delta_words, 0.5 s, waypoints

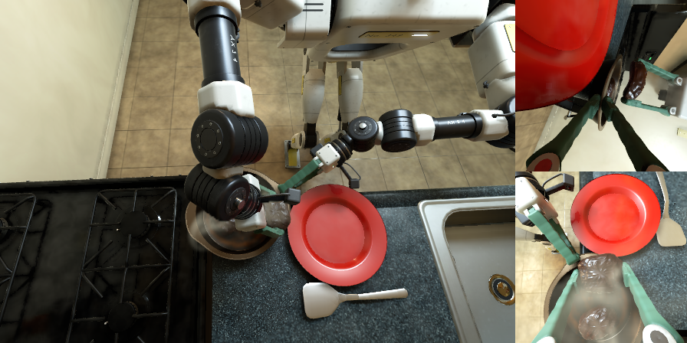R 59 578 133, 42 91 7, 17 0 -99, 78. L 100 627 210, -79 34 -51, -29 -94 -18, 4. Camera 673, 4 92 39, 100 -4 0

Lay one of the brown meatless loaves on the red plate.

R right 120 down 4 near 36 cw 16 tipright 2 close 4 L right 0 tipaway 0 close 4
